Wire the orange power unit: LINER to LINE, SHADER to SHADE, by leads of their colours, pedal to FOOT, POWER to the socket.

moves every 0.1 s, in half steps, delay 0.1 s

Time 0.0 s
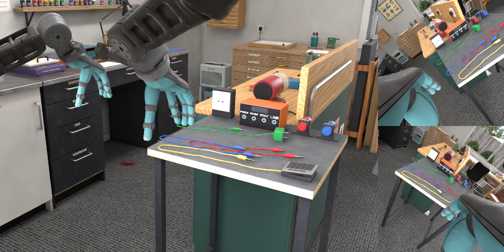C520 R488566438500600500552500585096t515488623i521606624m504606625r487607622e510487337 L432575519500600500448500414096t515512623i521394624m504394625r487393622e339556468

hold
B500500498
B502500494
B504500488
B506500481
B508500474
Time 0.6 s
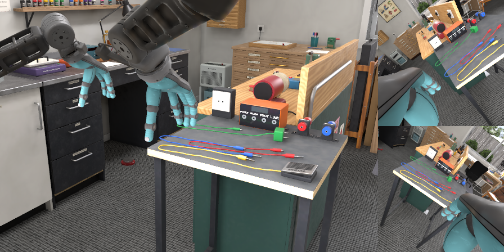C520 R489566436500600500554500584096t515488623i521606624m504606625r487607622e509487336 L435575518500600500446500416096t515512623i521394624m504394625r487393622e340556469

B510500468
B512501462
B515502457
B517502451
B519502446
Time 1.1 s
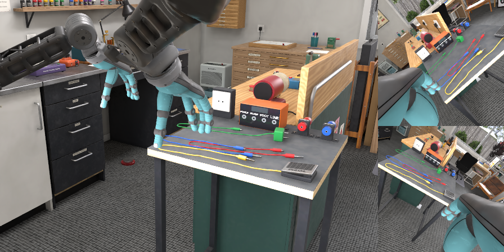C520 R496566427500600500565500576096t515488623i521606624m504606625r487607622e503487325 L454575515500600500436500424096t515512623i521394624m504394625r487393622e352556478

B521503440
B524505436
B526508432
B528510428
B529511424
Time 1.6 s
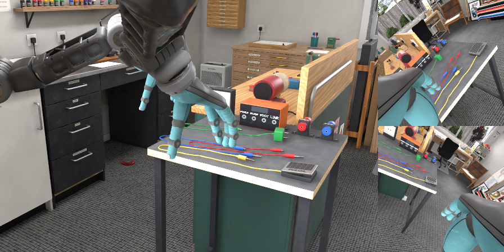C520 R504566412500600500579500561096t515488623i521606624m504606625r487607622e489487311 L481575508500600500421500438096t515512623i521394624m504394625r487393622e376556493

B531513421
B532516419
B532519417
B532522415
B531524414
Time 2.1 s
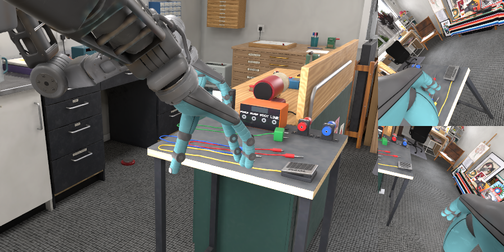C520 R508566393500600500595500532096t515488623i521606624m504606625r487607622e464486301 L517575491500600500406500467096t515512623i521394624m504394625r487393622e409556509

B530526413
B528529413
B526531413
B525531413
B522532414
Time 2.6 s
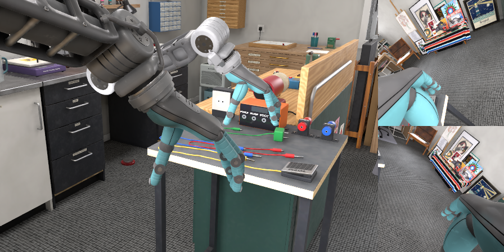C520 R502566380500600500600500504096t515488623i521606624m504606625r487607622e432486306 L539575471500600500400500495096t515512623i521394624m504394625r487393622e444556520

B519533416
B516532419
B513531421
B510530424
B509529427
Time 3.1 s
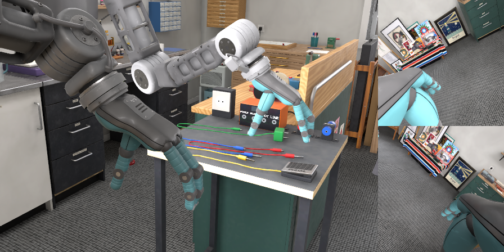C520 R488566371500600500596499474096t515488623i521606624m504606625r487607622e398486322 L550575448500600500403500526096t515512623i521394624m504394625r487393622e475556523

B507527431
B504525435
B502522440
B502520445
B501518451
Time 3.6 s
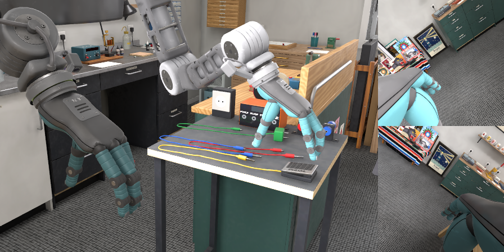C520 R470566370500600500587500450096t515488623i521606624m504606625r487607622e371487344 L549575428500600500413500549096t515512623i521394624m504394625r487393622e495556520

B500515456
B499513461
B499510467
B499507474
B500503480
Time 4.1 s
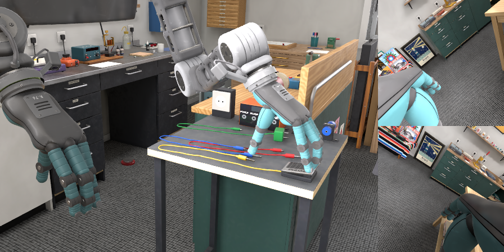C520 R456566371500600500577500437096t515488623i521606624m504606625r487607622e355487362 L544575415500600500422500563096t515512623i521394624m504394625r487393622e505556515

B500500486
B500499492
hold
hold
hold
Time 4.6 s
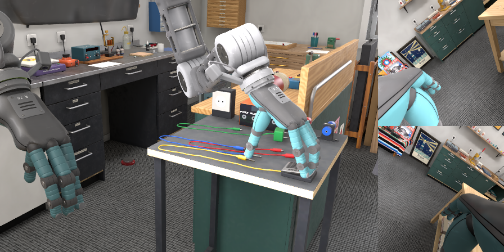C520 R452566370500600500575500434096t515488623i521606624m504606625r487607622e349487366 L541575411500600500424500565096t515512623i521394624m504394625r487393622e507556512

hold
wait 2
Li499500500m500507500r500502500
Li497500500m500533494r500520501
Li495500500m501555473r501551487
Lm502549457r502561457
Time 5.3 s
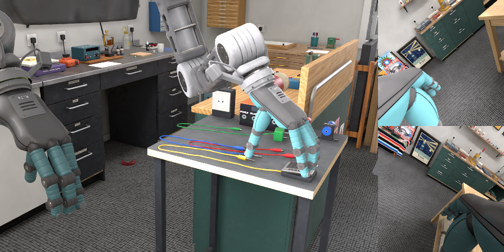C520 R452566370500600500575500434096t515488623i521606624m504606625r487607622e349487366 L542575411500600500424500565096t515512623i520394624m504408625r487400622e507556512

Li497500500m502525462r502539448
Lm501507480r502513465
Lm500502493r501501485
Lm500500495
L501500503500502500500t500495501i500509501m500500496r500499497
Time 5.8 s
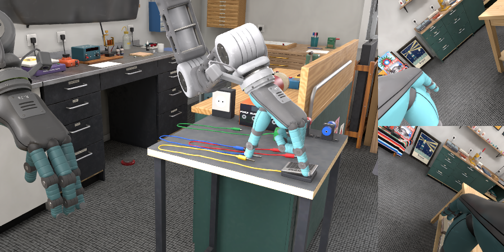C520 R452566370500600500575500434096t515488623i521606624m504606625r487607622e349487366 L541575411500600500424500565071t515512623i515395624m506456579r490460570e507556512

L504504517501508503500t500488502i500516500e521496522
L509508534503516503500t500486501i500515496e529494543
L516512553504526506500t500489497i500514486
L518518565503532508500t500490491i501512484
L519520572505536509500t500488484i501510489
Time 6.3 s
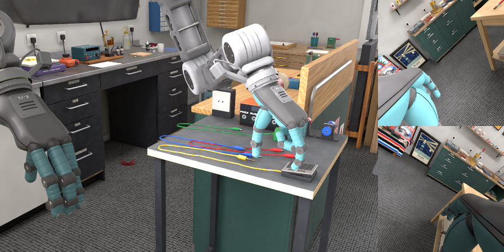C520 R452566370500600500575500434096t515488623i521606624m504606625r487607622e349487366 L543576418498600502432497573046t515497624i515416619m506457574r490460566e512555520

L520518574505536509500t500490486i501510496
L521516572505536509500t501489491i501506499
L518518573505538509500t501489496i500505499
L521518572505538509500t500493498i501507497m500500499r500500499
L521518572505536509500t500500499i500502500m501500500r500501500
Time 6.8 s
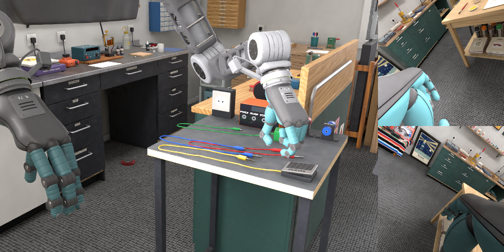C520 R452566370500600500575500434096t515488623i521606624m504606625r487607622e349487366 L548581437492599508461490591021t516479607i517430608m506457574r490460566e518550541

L521518572505536509500t501500500m500500501
L518520573505536509500t501498500m500500501r500500501
L518518573505536509500t501492498i502508497m500500499r500499499
L519518572505536509500t500499500i500499500m500500499r500499500
L519518572505538509500t500501501
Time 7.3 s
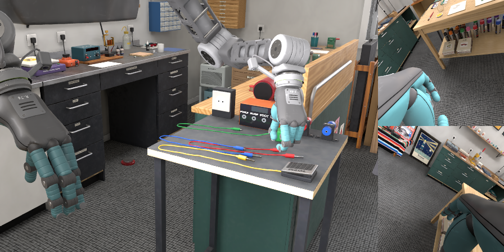C520 R452566370500600500575500434096t515488623i521606624m504606625r487607622e349487366 L552585455489598514490485598016t517475606i517432607m506457575r490460566e524541556

L521518572505538509500m500500501
L520518574505536509500
L518518573505536509500
L519518572505538509500
L519518572506538507500
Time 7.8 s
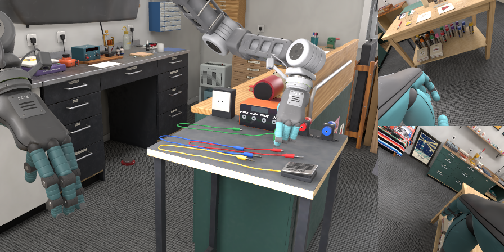C520 R452566370500600500575500434096t515488623i521606624m504606625r487607622e349487366 L558590477488596523528481594016t517475607i517431607m506457574r490459566e528533564

L519518572506536507500
L518518573505536509500
L519518572505538509500
L519518572506538507500
L518518573508536508500
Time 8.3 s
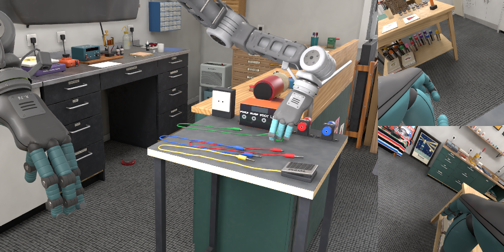C520 R452566370500600500575500434096t515488623i521606624m504606625r487607622e349487366 L562595497490595531559481578016t517475607i517431607m506457574r490459566e531528567

L520518574506536507500
L519518572505536509500
L519518572505538509500
L517518571506538507500
L518518573506536507500
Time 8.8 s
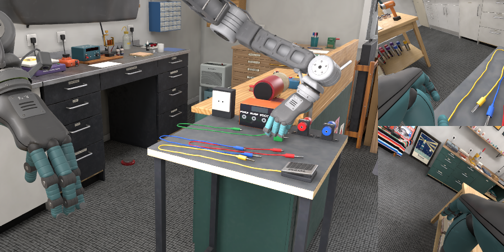C520 R452566370500600500575500434096t515488623i521606624m504606625r487607622e349487366 L567599516495592538583483553016t517475607i517431607m506457575r490459566e533524567

L518518573505536509500
L518518573505536509500
L516516573506538507500
L518516573506538507500
L518518573506536507500
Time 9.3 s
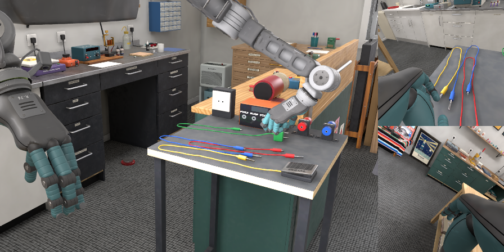C520 R452566370500600500575500434096t515488623i521606624m504606625r487607622e349487366 L572604536502591542597488522016t517475607i517431607m506457575r490459566e535521568

L519518572505536509500
L518518573505536509500
L518518573506536507500
L516518573504536506500
L514516567504534506500
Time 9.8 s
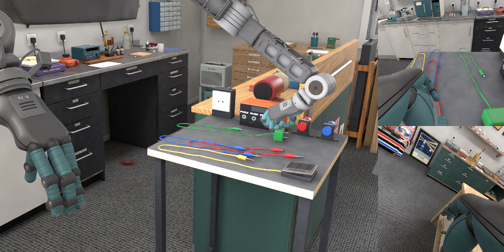C520 R452566370500600500575500434096t515488623i521606624m504606625r487607622e349487366 L577609556510589545599495488016t517475607i517431607m506457575r490459566e536519569

L513512554504528506500
L510508537503520503500
L505504519502510501500
hold
hold
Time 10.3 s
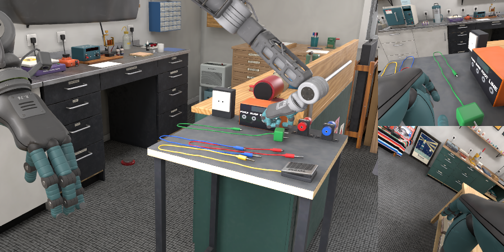C520 R452566370500600500575500434096t515488623i521606624m504606625r487607622e349487366 L580611568516588544594500467016t517475607i517431607m506457575r490459566e535517571

hold
L509508519t498510501i499490500
L518518539
L522528549t499507500i499493500
L521538546
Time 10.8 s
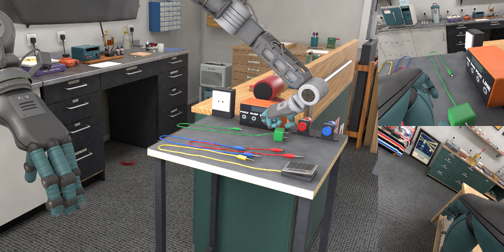C520 R452566370500600500575500434096t515488623i521606624m504606625r487607622e349487366 L582613573516588544594500467027t516482608i516423608m506457575r490459566e535518570

L515542531
L506544511500502500500
L502542501
L500538500
L500522500
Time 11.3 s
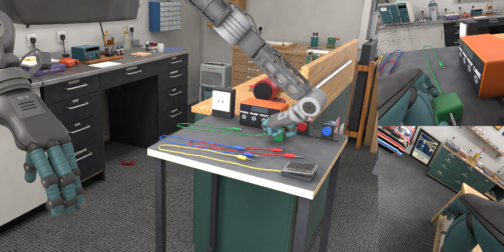C520 R452566370500600500575500434096t515488623i521606624m504606625r487607622e349487366 L585624579516588544594500466030t516484607i516422608m506457574r490459566e535526563

L500508500
hold
Lt500497499i500505500
Lt501496499
Lt501495499i501505500
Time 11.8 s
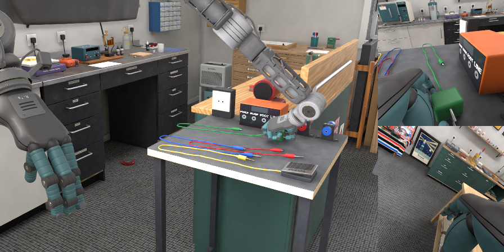C520 R452566370500600500575500434096t515488623i521606624m504606625r487607622e349487366 L585627579516588544594500466027t516483607i516424608m506457575r490459566e535528560

Lt501496500i501505500
Lt500497500i500505500
Li500505500
Lt500498500i500505500
Lt500499500i501503499m500500499
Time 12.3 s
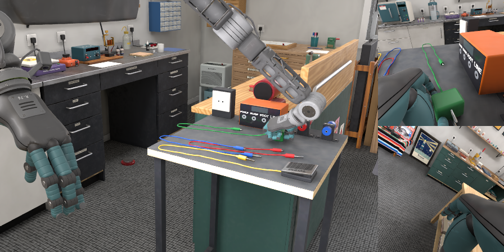C520 R452566370500600500575500434096t515488623i521606624m504606625r487607622e349487366 L585627579516588544594500466019t517478606i517431608m506457575r490459566e535528560

Lt501491497i502510495m500500497r500500497
Lt501483494i503516491
L500498500t501482493i503517491m500500497r500500497
L500488500t502480492i504520490m500500497r500500497
L500480500t502479492m500500497
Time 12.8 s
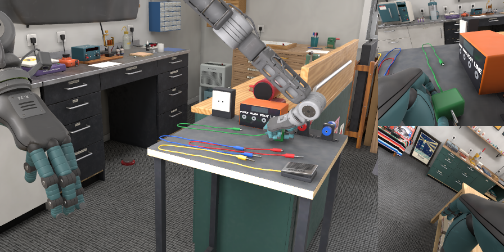C520 R452566370500600500575500434096t515488623i521606624m504606625r487607622e349487366 L585627579516588544594500466017t517477607i517432607m506457571r490459563e535528560

L500484500m500500497r500500497
L500492500m500500497r500500497
hold
Lm500500497r500499497
L502500496
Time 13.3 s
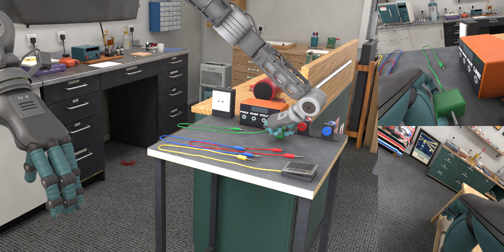C520 R452566370500600500575500434096t515488623i521606624m504606625r487607622e349487366 L585624579516588544594500466017t517476607i520433608m506457566r490459558e535526563

L509494480500506500500
L518488460501516498500t503480491m500499498r499499499
L530486437501526498500
L536490422501532498500
L539494412499534497500
